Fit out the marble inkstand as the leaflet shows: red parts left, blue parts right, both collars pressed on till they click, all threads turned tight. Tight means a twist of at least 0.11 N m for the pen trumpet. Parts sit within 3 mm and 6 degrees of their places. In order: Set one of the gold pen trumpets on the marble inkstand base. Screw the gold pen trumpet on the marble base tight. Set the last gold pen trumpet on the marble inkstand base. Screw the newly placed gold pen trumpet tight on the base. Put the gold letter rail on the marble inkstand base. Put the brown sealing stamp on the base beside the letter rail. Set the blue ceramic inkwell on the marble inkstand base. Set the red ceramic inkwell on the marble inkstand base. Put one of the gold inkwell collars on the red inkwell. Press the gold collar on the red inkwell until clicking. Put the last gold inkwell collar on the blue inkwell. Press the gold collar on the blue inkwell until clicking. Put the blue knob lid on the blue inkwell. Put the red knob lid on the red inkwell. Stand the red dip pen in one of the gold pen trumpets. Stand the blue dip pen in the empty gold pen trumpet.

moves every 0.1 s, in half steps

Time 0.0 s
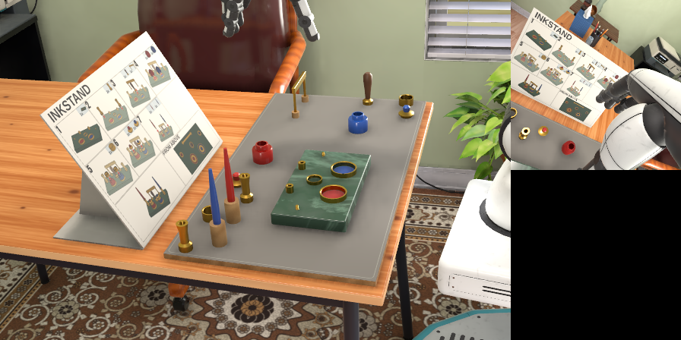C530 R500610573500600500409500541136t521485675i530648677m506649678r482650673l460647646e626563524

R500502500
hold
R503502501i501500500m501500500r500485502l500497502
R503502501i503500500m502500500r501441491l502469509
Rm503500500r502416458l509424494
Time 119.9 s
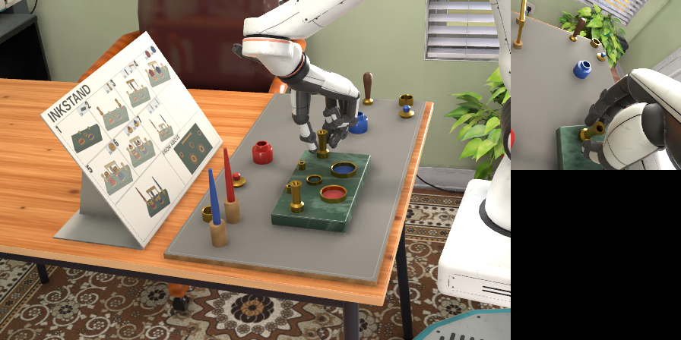C530 R521673579499600499573501569021t521545676i534587678m509587677r486557594l469556583e592564535

R503500501503398501500l501499501
R503500501503400501500
R502500499501402502500
R502500499501410502500
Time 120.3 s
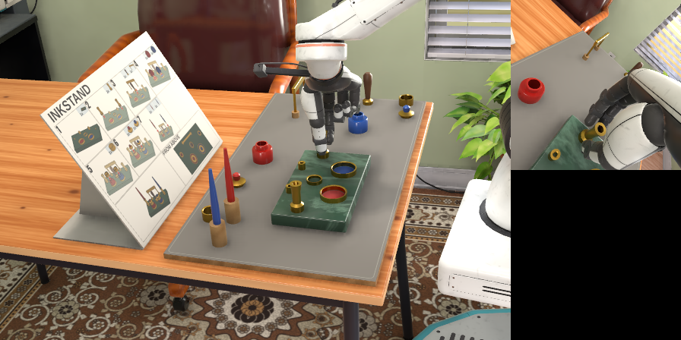C530 R521673579500600499506501600021t521545676i534587678m509587677r486557594l470555584e614562530

R502500499502424503500
R502500499502438503500
R503500501502464503500
R501500502
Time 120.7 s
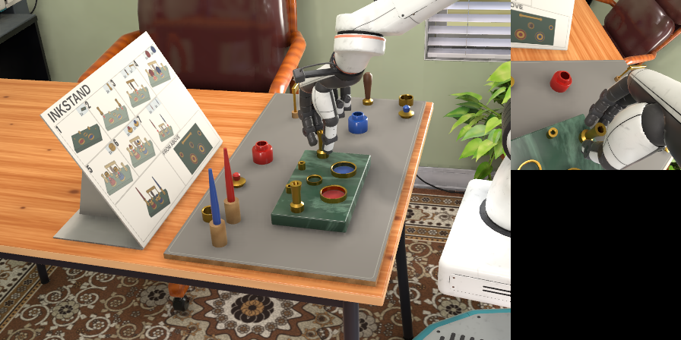C530 R522673579500600499463500593021t521545676i534587678m509587677r486557594l470555584e627563526

R500502500501498502500
hold
Rt500502500i500498500m500498500
Rt500505500i500495500m500496500
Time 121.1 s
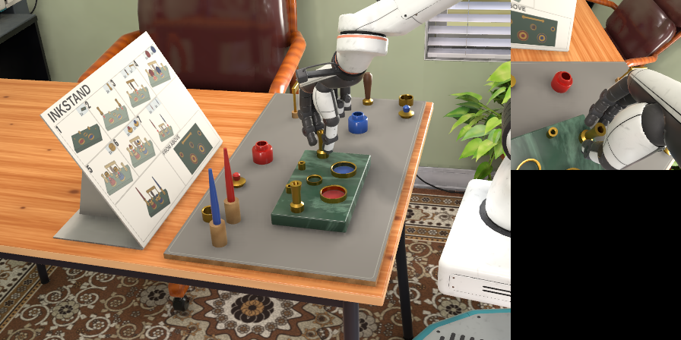C530 R522673579499600500462500593021t521545676i534587678m509587677r486557594l470555584e628564526

hold
Rt500504500i500495500m500496500
Rt500504500i500495500m500496500
Rt500504500i500495500m500496500
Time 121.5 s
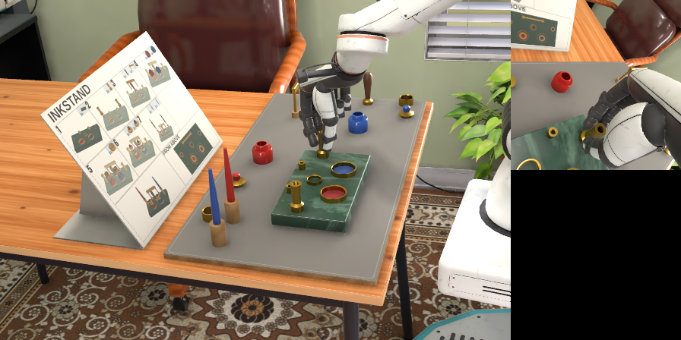C530 R522673579499600500462500593010t521551676i534581678m509583678r486557594l470555584e628564526

Rt500504500i500495500m500501500
Rt500501500i500499500m500499500
Rt501509497i499496498m499495498r500500498l500500498
Rt502517494i498493497m499490496r500500496l501500496
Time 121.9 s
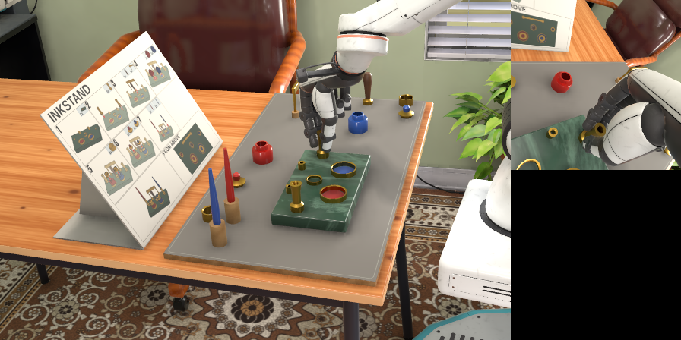C530 R522673579499600500462500593007t521552677i534579678m509582678r486557594l470555584e628564526

R500502500500504500500i498492497r500500496l501501496
R500502500500526500500t501517494i498492497m500491496r500500496l501501496
R501502502500552500500t501516495r500500496l501501496
R501502502499574498500t502517494i498492497m500490496r500500496
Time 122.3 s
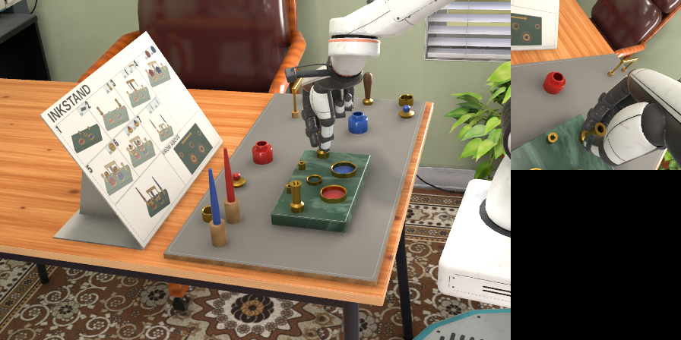C530 R521673579498600500482500598004t520554676i534577678m509581678r486557588l470557579e623563528

R501502502499588498500t503520493i498491497m499489495r500501496l500501497
R501502502499600498500t504522492i498490496m499488494r500501496l500501497
R501502502498606497500t506523491m499487494r500501496l500501497
R503502501498608497500r499501496l500501497
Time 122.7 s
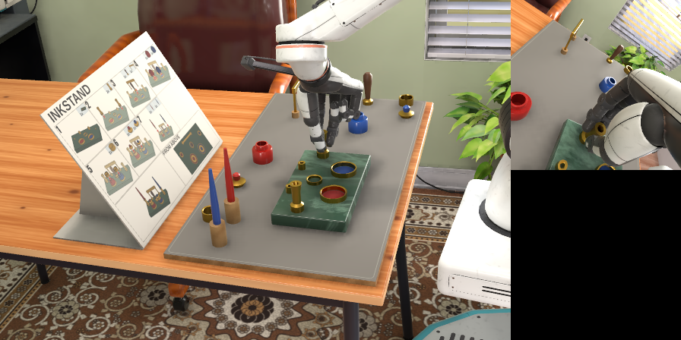C530 R521673579498600500551501586002t517554676i534575677m509582678r486558583l470558575e600563533

R503502501496608497500t509523492i497493497
R504502500497608499500
R504502500497610499500t511521493m499485493r500502499l500501499
R505502497497610499500
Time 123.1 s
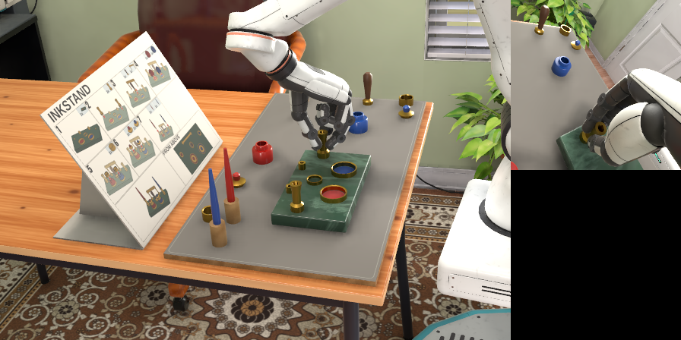C530 R521673580499600502598501521000t513557675i534572676m509583679r486559581l469559573e580568540

R504502495496610500500t515520493m499482492r500502499
R506502494496610500500
R504500491497606502500t515520493i498498499m499480491r499501499
R501500490497592502500
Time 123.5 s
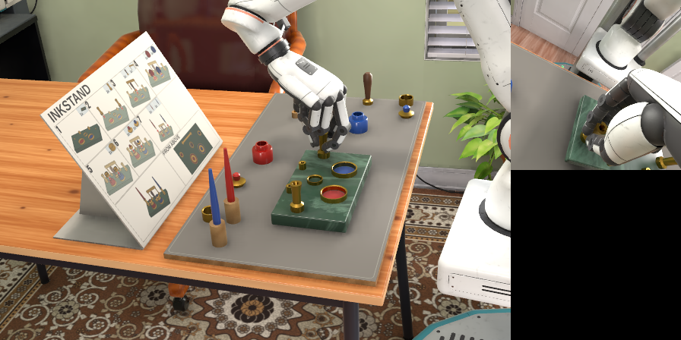C530 R521673581500600501582501443000t519556675i532569674m509584679r486560580l469560572e575572550

R500498488497572504500t505520492i499498499m499484493
R498498488497542504500
R496498489499516503500t496519492
hold
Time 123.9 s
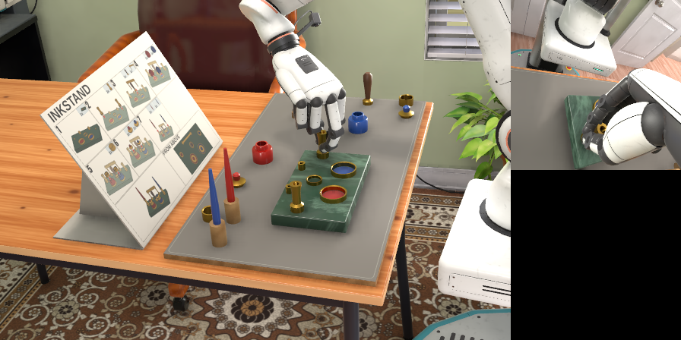C530 R522673581500600501559500419000t525556675i532567674m509584679r485561580l469560572e578572553

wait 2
Rt498516494m499488495
Rt499505498m500496498
Rt500499500i500501500m500501500
Rt500499500i500502500m500501500
Rt500499500i500503500m500502500
Rt500499500i500504501m500502500
Rt499495500i501511502m500505499r500499502l500499502
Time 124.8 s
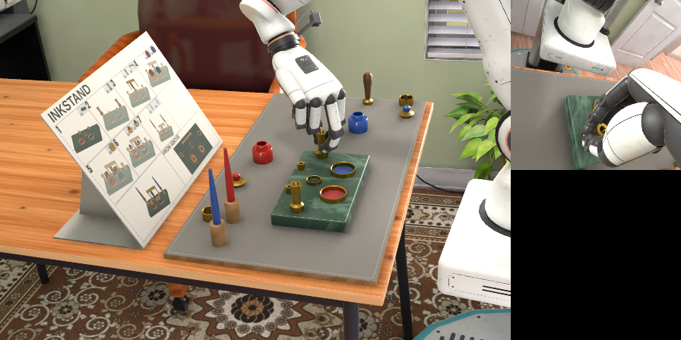C530 R522673581500600501558501419003t524552676i531567673m509587679r485561580l469560572e578572552

Rt498493500i503519504m500504499r501496505
Ri503524505m500500499r501498508l501497507
Rt498496501i502526506r501499505l502496506
R501502497501494502500i500509503r500500503l501498507
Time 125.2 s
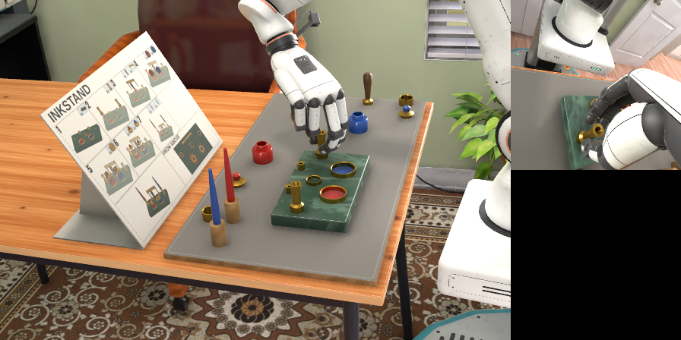C530 R521673579500600500558501419024t522545676i534594678m509588678r486558587l470555579e578571552

R503502501498472501500i500498501r499500503l501499505
R503502501500446500500i500493499l500501504
R500502500500422500500r500500503l501500503
R499502498500408500500r500500503
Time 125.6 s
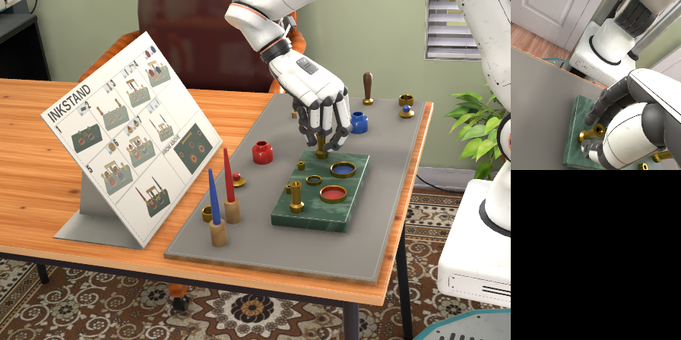C530 R521673579499600499589501454022t522545677i534588678m509588678r486558591l470556584e576572549

R499502498502400499500r500500503
R501502497502398499500
R502500499502396499500r500499502
R502500499503394501500
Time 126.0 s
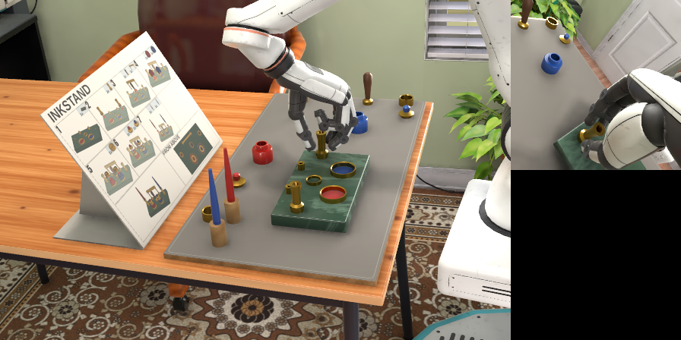C530 R521673579499600499596501529022t522545677i534588678m509588678r486557593l470555585e580568540

R502500499503396501500
R502500499502400499500
R502500499502410499500
R502500499503424501500
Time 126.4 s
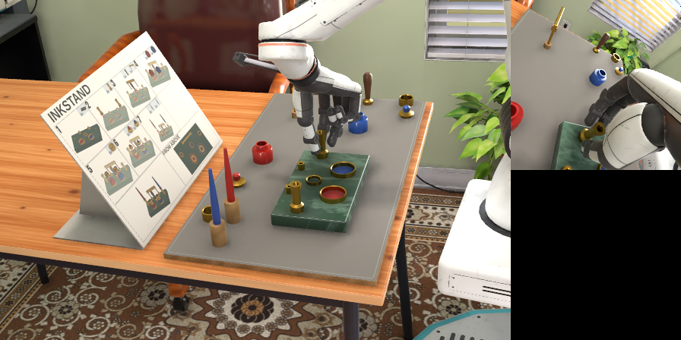C530 R521673579500600499553501585022t522545677i534588678m509588678r486557594l470555585e596563533

R503500501503454501500
R503502501501486502500
hold
hold
hold
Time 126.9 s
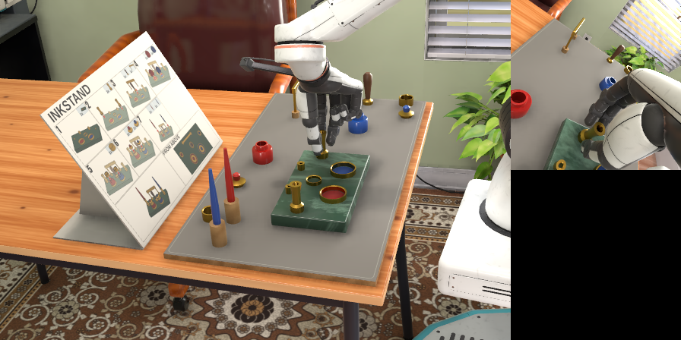C530 R521673579499600500542501591022t522545677i534588678m509588678r486557594l470555585e603562532

hold
hold
R501500502
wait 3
Rt500506500i500496500m500495500
hold
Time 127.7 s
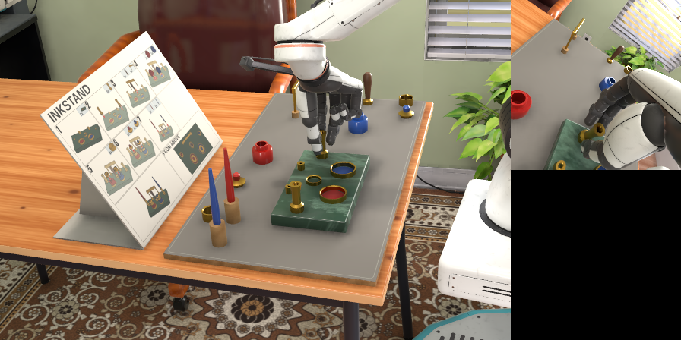C530 R521673579499600500542501591020t522546677i534587678m509587678r486557594l470555585e603562532

Rt500506500i500496500m500495500
Rt500506500i500496500m500495500
Rt500501499i500496500m500495500
Rt500500499i500495500m500495500
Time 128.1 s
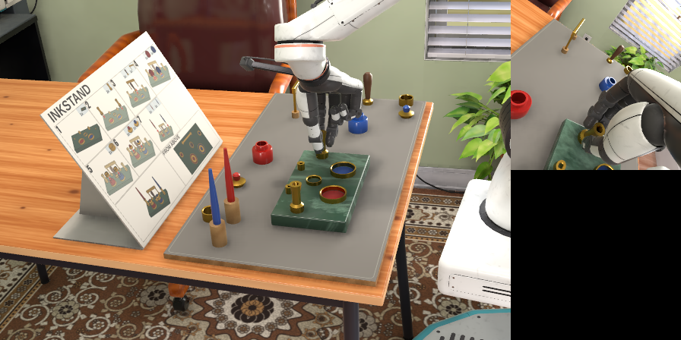C530 R521673579499600500542501591009t522551677i534582678m509581678r486557594l470555585e603562532

Ri500495500m499500499
Rt500502500i499500500m499498499
Rt501511497i499497498m499495497r500501498l500500498
Rt501519494i498494497m500491496r500500496l501500496
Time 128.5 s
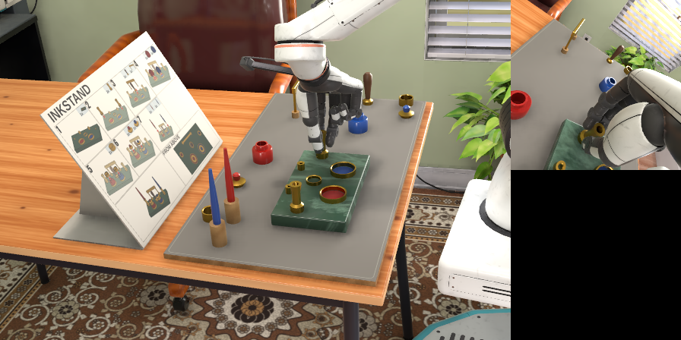C530 R521673579499600500542501591007t522551677i534580678m509579678r486557593l470555584e603562532

R502502499500516500500i498492497r500500496
R501500502500546500500r500500496l501501496
R501500502500574500500t502517494i498492497m499491496r500500496l501501496
R500500500499592498500t503520493i498492497m499490496r500500496
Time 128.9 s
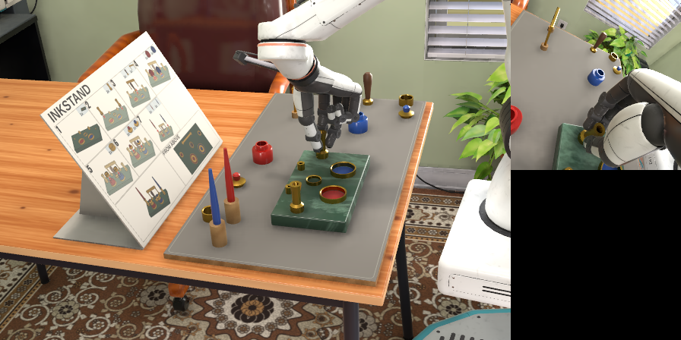C530 R521673579499600500568501574005t520553676i533579677m509579678r486557588l470556579e594564534

R503502501497602499500t505523492i498491497m499488495r500501496l500501497
R503502501497602499500t507523492r500501496l500501497
R503500501498602501500t509523492r500501496l500501497
R503500501498604501500t511523492i497491496r499501496l500501497
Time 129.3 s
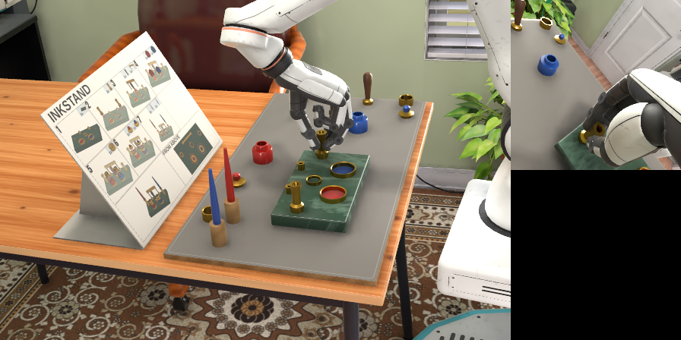C530 R521673579499600501600501504002t515554675i534578677m509578678r486558583l470557575e578569542

R503500501498602501500
R503500501498600501500t513522493i497489496m499492496r499502498l500501498
R504500503498592501500
R504500503497578502500t516520493i497486495m500498499r500502499l500501499
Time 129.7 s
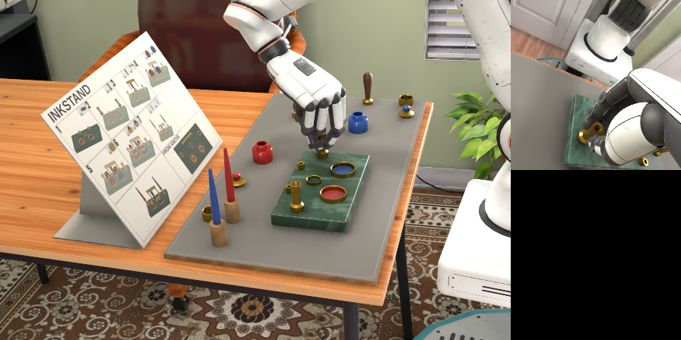C530 R520673579500600501576500435000t513557675i534579678m508571675r486559580l469559572e576572550

R504500503497552504500i497487495m500496498r500502499
R506500503499522503500
Rt518519493
Rt519519493i496486494m500499499
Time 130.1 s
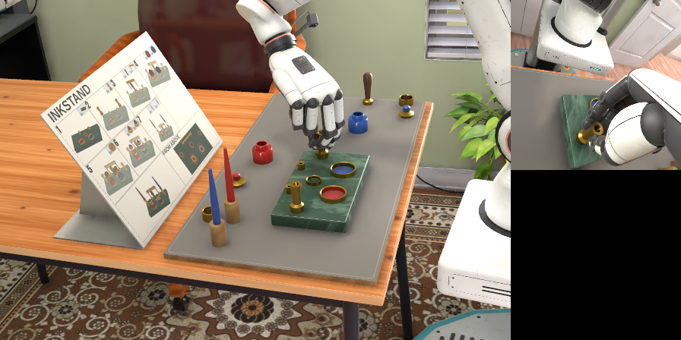C530 R520673579500600500558500419000t513557674i535579678m508568673r486561579l469559572e577572552

hold
Rt510509497i498493497
R506500503501500502500t499500500i501500500m500499500
Rt500499500i500501500m500501500
R505500502t500499500i500502500m500502500
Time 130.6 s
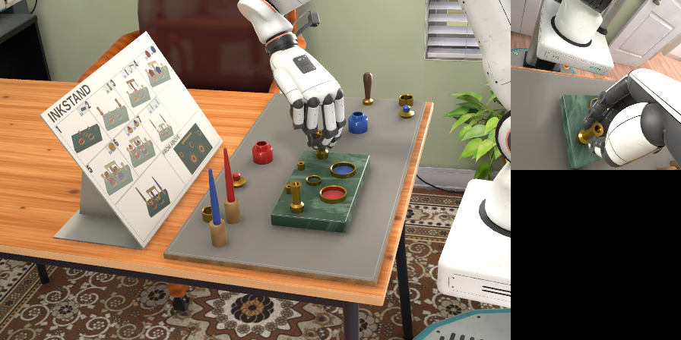C530 R520673579500600500558500418000t512554675i535581678m508570673r486561579l469559572e578572552

Rt501499500i499502500m500502500
Rt501499500i500503500m500503500
Rt505491500i500508500m500515502r500498505l501498504
Rt508485501i499510500m500524504l500498504
R505492502500492500500t508486501m501525504r500496506l501497508
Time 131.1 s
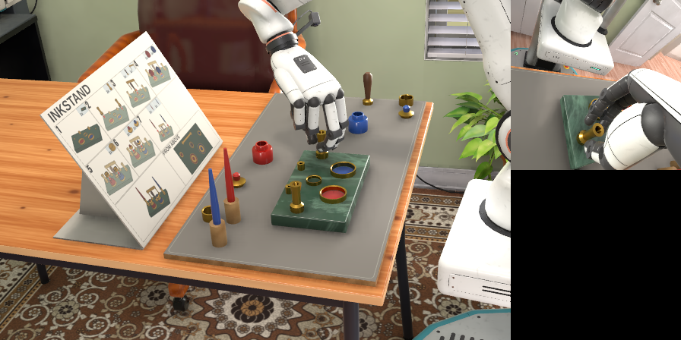C530 R521672580500600500558500419025t518543676i534590678m508589676r486559584l469557576e578571552

R503472501500480500500t504494501i499503500m501511502r500498507l500499505
R501452502501464502500m501500501r500499506l501499503
R499438503501450502500r500500506l501500502
R500434504502444499500m500497500r500500503l501500502
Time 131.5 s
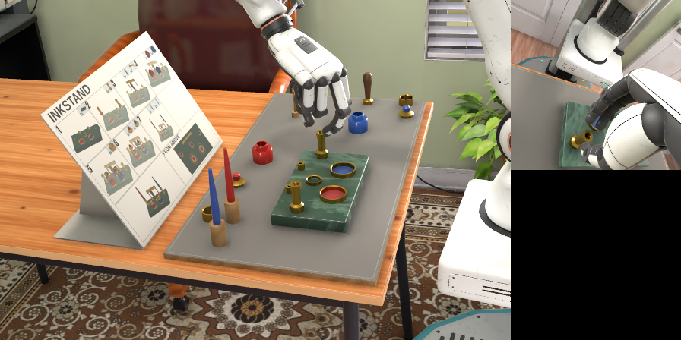C530 R521661580498600500580502440031t521540676i534592678m509593678r486557592l469556581e579570549

R499434507501442497500r500500503l500500502
R500436512501444497500l500500503
R499438514501446497500
R499440519503446496500
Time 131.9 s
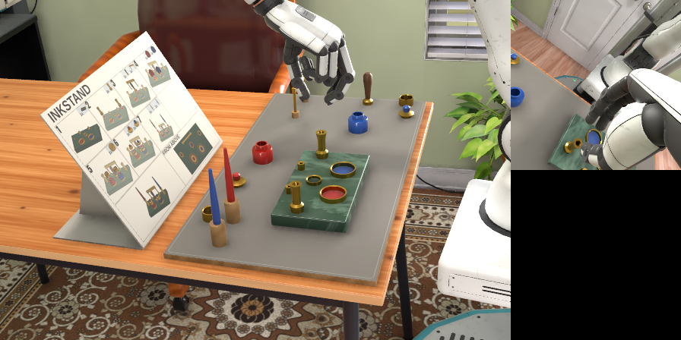C530 R520646583498600499597501477031t521540676i534592678m509592678r486557594l469556584e581569545

R497440524503442498500l501499501
R497436531502436499500
R498434542502432499500
R498434554503428498500
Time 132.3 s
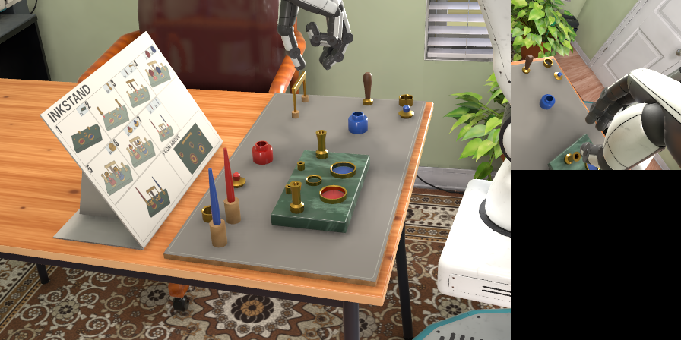C530 R519631591499600499597502526031t521540676i534592678m509592678r486557594l470555585e585567541

R498440565503424498500
R496448571503424501500
R495458578503426501500
R496470580504430500500
